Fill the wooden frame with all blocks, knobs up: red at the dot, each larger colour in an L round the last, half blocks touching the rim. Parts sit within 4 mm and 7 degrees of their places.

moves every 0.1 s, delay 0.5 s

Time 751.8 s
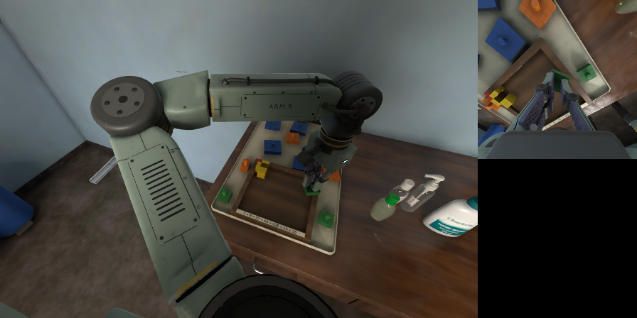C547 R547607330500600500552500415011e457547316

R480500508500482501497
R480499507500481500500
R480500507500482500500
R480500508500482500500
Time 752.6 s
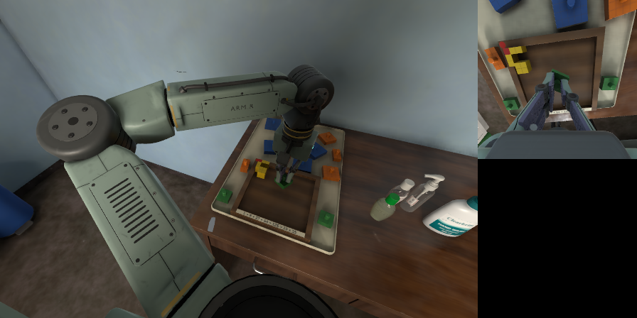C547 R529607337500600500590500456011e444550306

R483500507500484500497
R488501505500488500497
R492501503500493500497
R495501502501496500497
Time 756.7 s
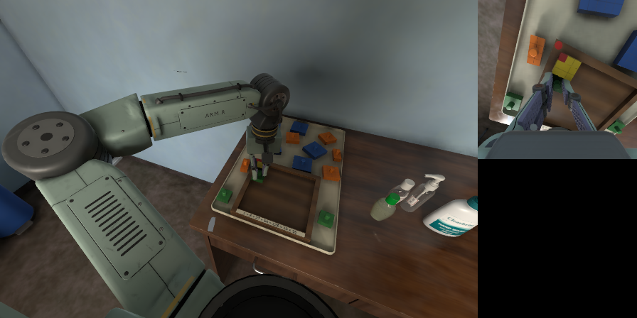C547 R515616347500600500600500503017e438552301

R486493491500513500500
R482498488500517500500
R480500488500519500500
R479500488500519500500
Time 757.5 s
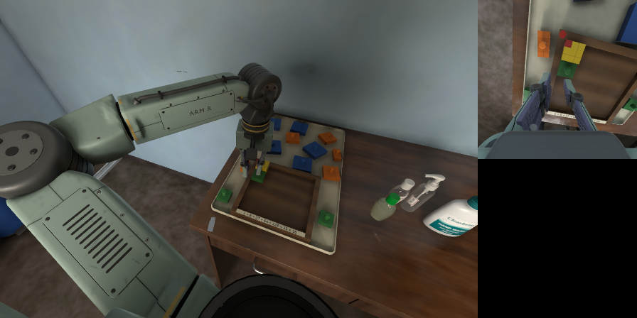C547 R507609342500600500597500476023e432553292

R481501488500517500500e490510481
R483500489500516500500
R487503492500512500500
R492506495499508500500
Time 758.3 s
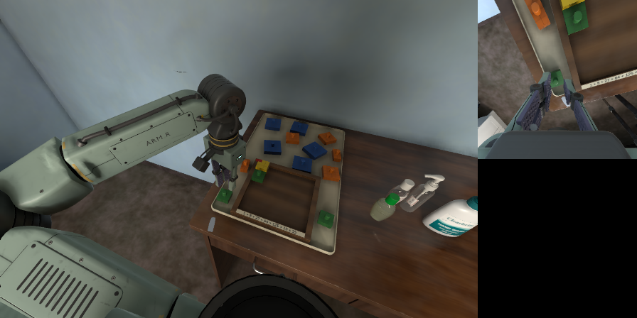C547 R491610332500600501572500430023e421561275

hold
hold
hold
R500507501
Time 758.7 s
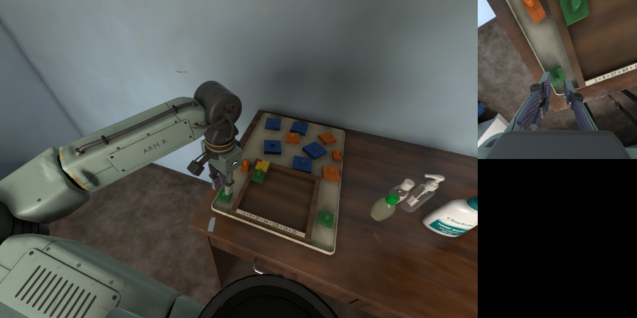C547 R490613331500600500569500428023e421563275

R500513501
R500514500
R500511500500500500485
R500507499
hold
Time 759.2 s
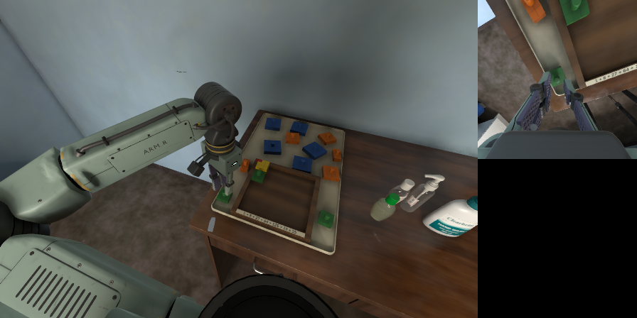C547 R490613331500600500569500428023e421564275

hold
hold
R501492501500502500500e501495501
R503484502501504500496e502491502
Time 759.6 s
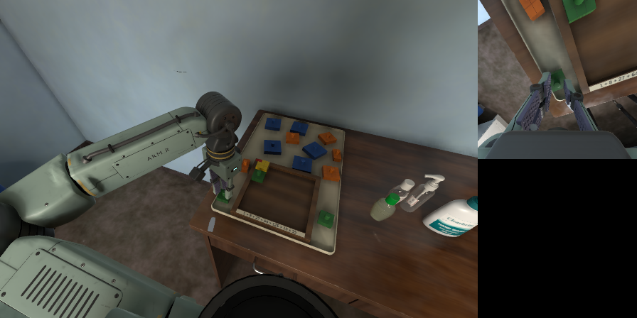C547 R490619332500600500569500428020e420567275

R507476504500508500504e504489508
R511472506500512499500e508486513
R513479507500516500500
R514489507500518500500
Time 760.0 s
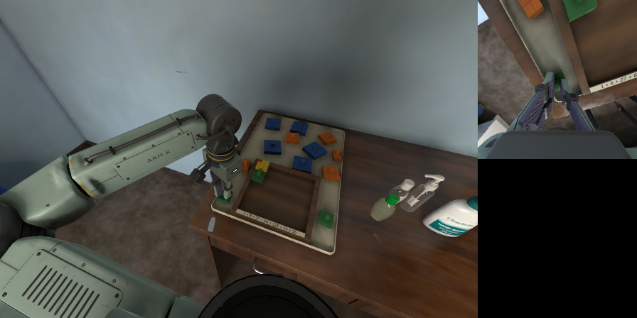C547 R490619331500600500569500427011e420566275

R515496508500518500500
R515499509500518500500
R515500508500518500500
R515500508500518500500
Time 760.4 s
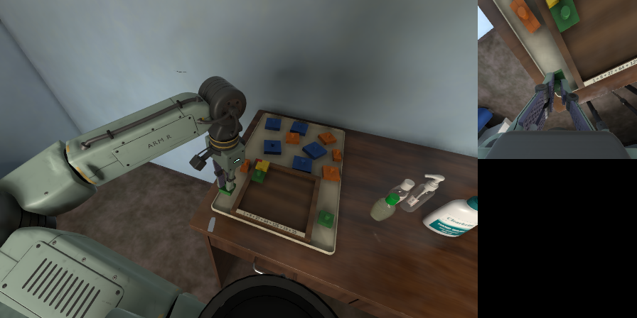C547 R493608333500600500557500418011e423561280

R515500508500518500500e509494514
R515500508500518500500e509482509
R515500508501518499500e510487510
R515499508501519499500
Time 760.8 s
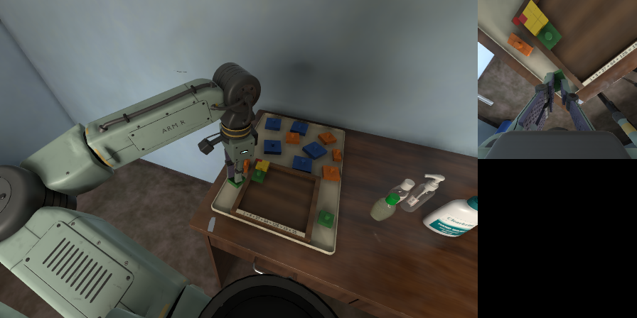C547 R500606337500600500532500405011e427562288

R515500508500518500500
R515500508500518500500
R515500508500518500500
R515500508500518500500e510502514
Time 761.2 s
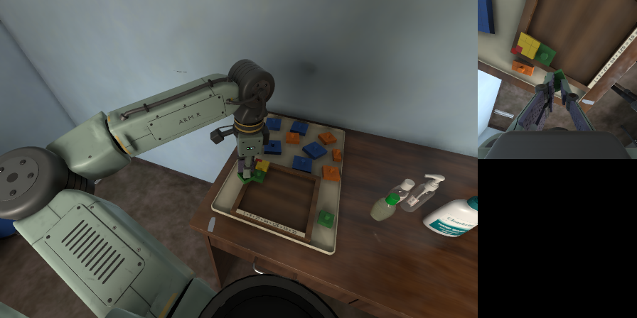C547 R507606340500600500505500400011e431558294

R515500508501518500500e512501514
R515500508501518500500e512503514
R515500508500518500500e512503514
R514500508500518500500e512502513
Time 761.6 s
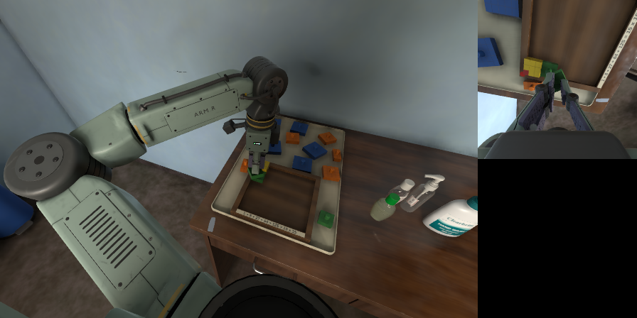C547 R513606344500600500476500403011e436560301

R514500507500517500500e511503512
R513501506500515500500e511503511
R510502505500512500500
R506503504501508499500
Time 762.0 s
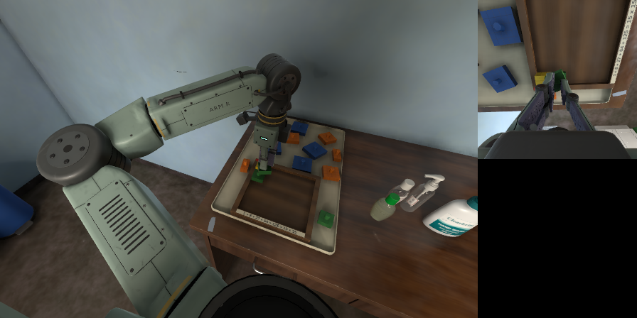C547 R520606348500600500450500413011e442561308

R503503502
R501503500500501500500
hold
hold
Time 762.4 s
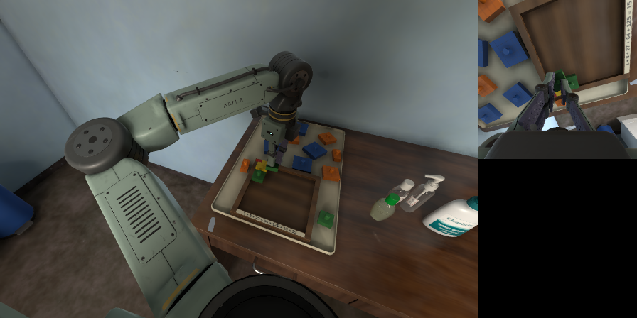C547 R526606350500600500431500428011e446562313

hold
hold
hold
R499508500500501500500
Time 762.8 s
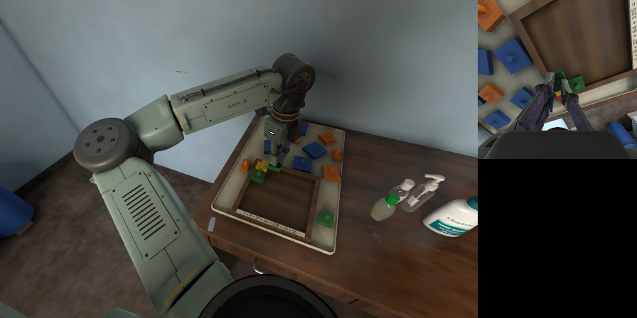C547 R527608351500600500427500432011e447563313

R499516500500502500500
R499516501
R499512501
R499508502
R499507502
R500505501e500500500
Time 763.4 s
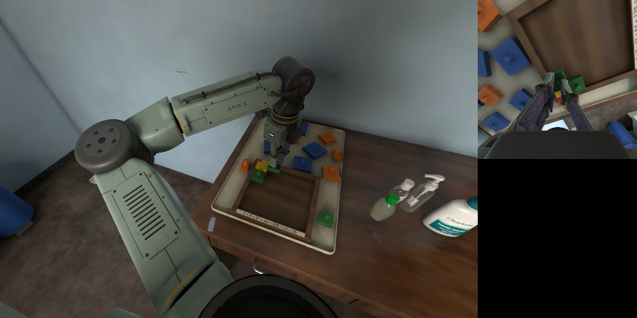C547 R527611351500600500426500433011e446565313

R500502501e499498499
hold
hold
hold
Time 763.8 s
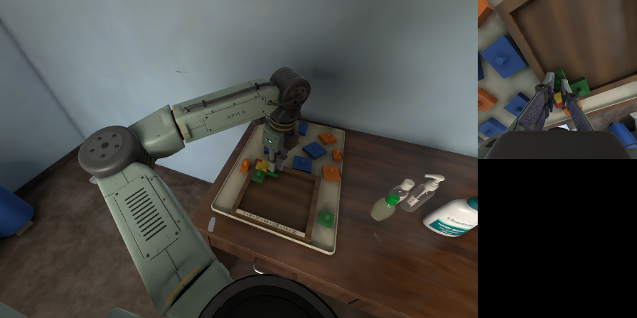C547 R527615352500600500426500433011e446568313

R500501500500500500510
R500501500500500500506
R500500500
hold
R500496500
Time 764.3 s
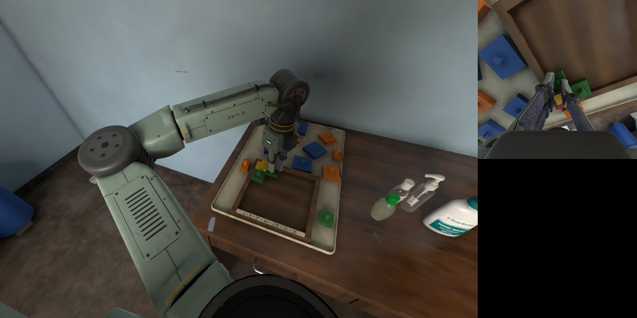C547 R527616352500600500426500433011e446567313

R500490500
R504486495500501500500
R509485488500502500500
R516489480500503500506e505491503
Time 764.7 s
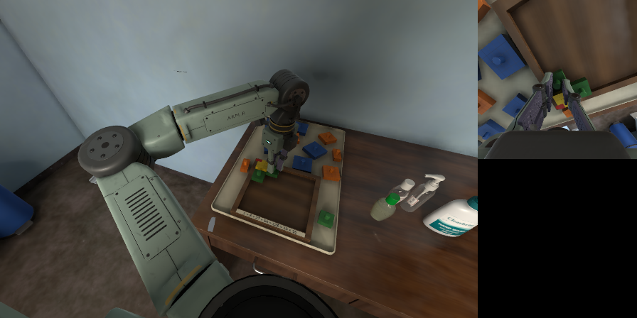C547 R526616352500600500426500433017e446568313

R524495470500504500500e510493507
R529499463500506500500e514495510
R531500461500506500500e518494512
R532500460499506500500e521494514
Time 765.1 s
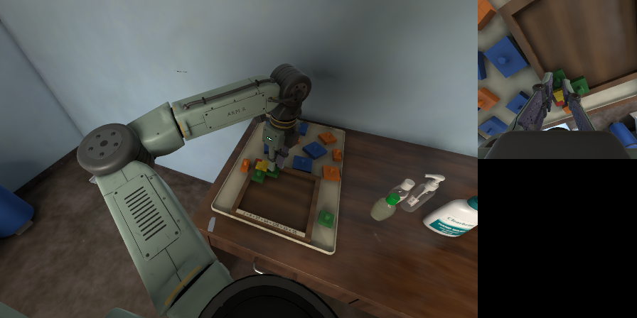C547 R528611350500600500425500434017e447565314

R531500461499506500500e524494515
R530501463499505500500e525494515
R526502467499504500500e525493513
R521503474500504499500
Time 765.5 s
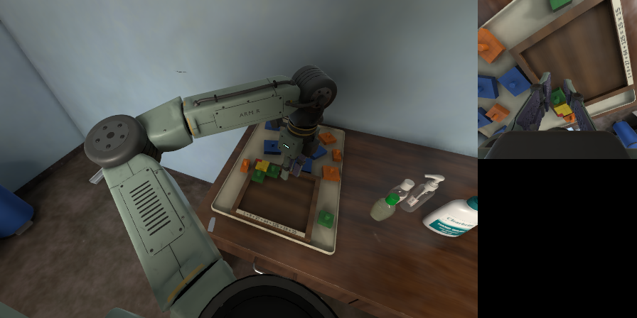C547 R538609337500600501420500440023e453562317

R513505484500503499500
R507506491
R503506496
R501504499
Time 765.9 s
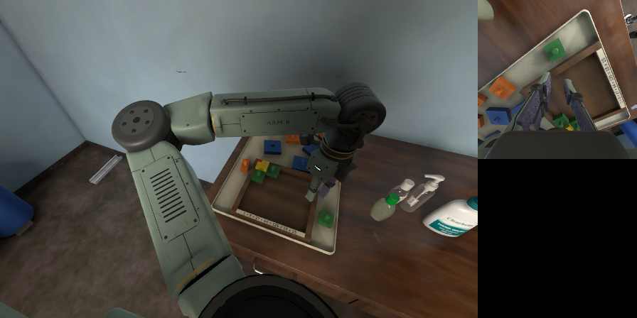C547 R552610320500600500416500446023e464559324

hold
R500501501
hold
R500500500
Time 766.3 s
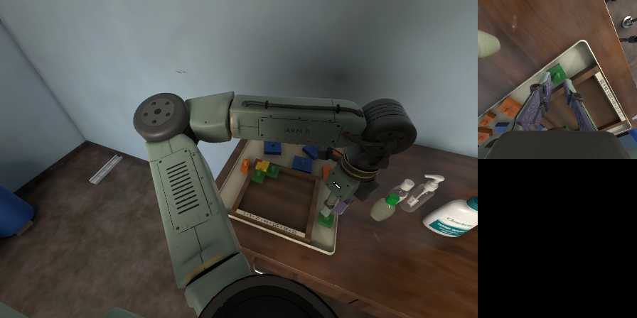C547 R557612313500600500414500449023e468559326

hold
hold
R500507500
R500514500
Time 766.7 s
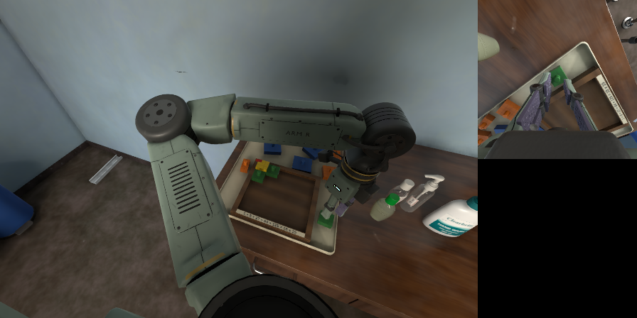C547 R557613313500600500414500449023e468560326

R500514500
R500511500500500500485
R500506500
R500503500
hold
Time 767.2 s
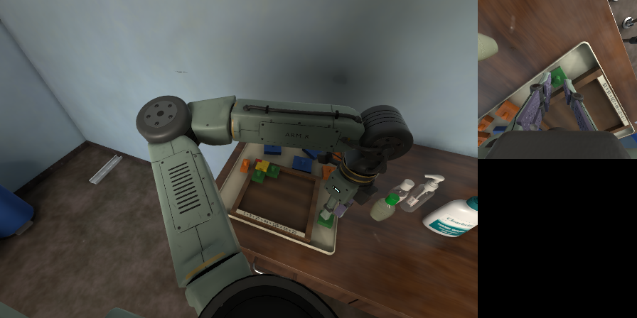C547 R557616313500600500414500449023e468561326

hold
hold
R500500500500500500496
R500500500500500500504
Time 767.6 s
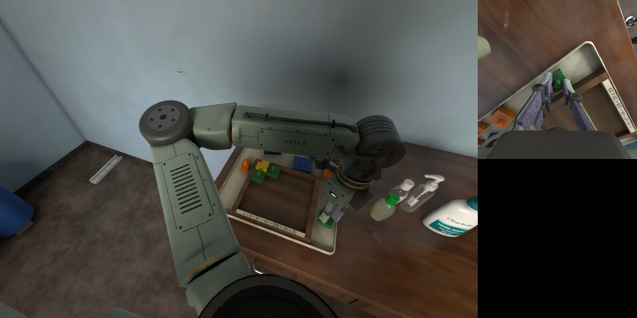C547 R557619313500600500414500449012e468563327

hold
hold
R500493500e500492498
R499485500
R498477502
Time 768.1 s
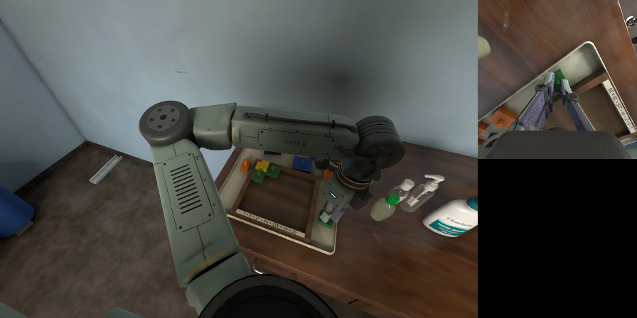C547 R557619313500600500414500449011e468563327

R494474506500499500500
R485481513500498501500
R476490521499498501500
R468496528499497500500e469506483
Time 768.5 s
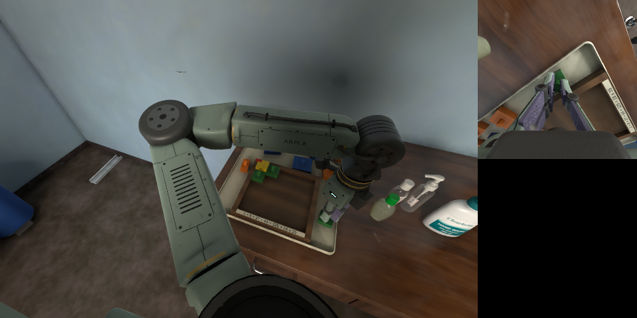C547 R557617313500600500414500449011e467560326

R464499532500496500500e467505480
R462500534501496500500e470508480
R462501533501497501500e472499478
R464501531501497501500e477488477
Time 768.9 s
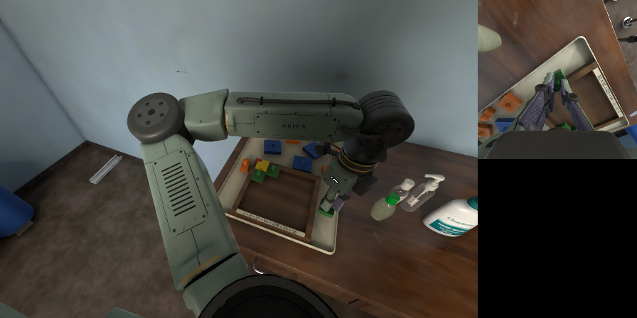C547 R552607317500600500415500448011e461559323

R469500527500497501500e481491481
R478500519500497500500
R486501513
R493501506
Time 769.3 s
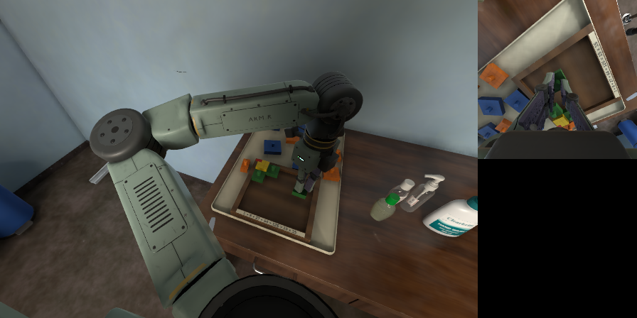C547 R537607331501600499418500443011e448561313

R498501502
hold
hold
hold
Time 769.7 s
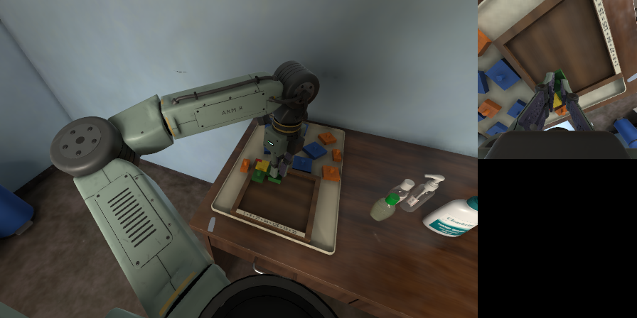C547 R525607342500600499420500439011e442560308

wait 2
R500508500500499500500
R500516500
R500516501500499500500
R499512502
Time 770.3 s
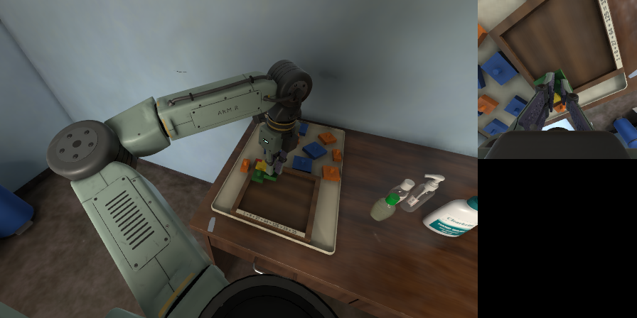C547 R524608343500600500420500440011e442560308

R499508502
R499507502
R499505502
Re499499499
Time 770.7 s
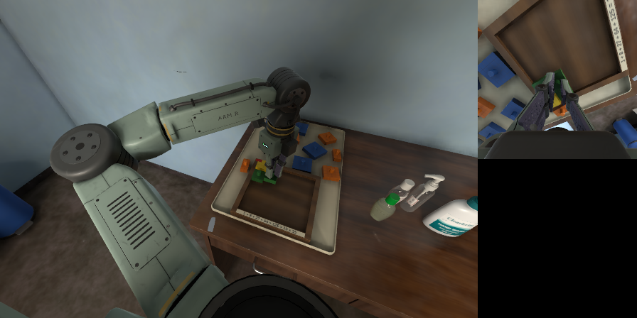C547 R524613343500600500421500439011e441563308

hold
hold
R500501500500500500510
R500501500500500500506
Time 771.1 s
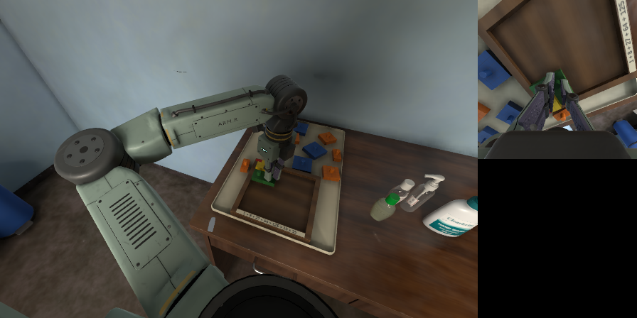C547 R523616344500600500421500439011e441565308

hold
R500500500
R500498500
R500493500
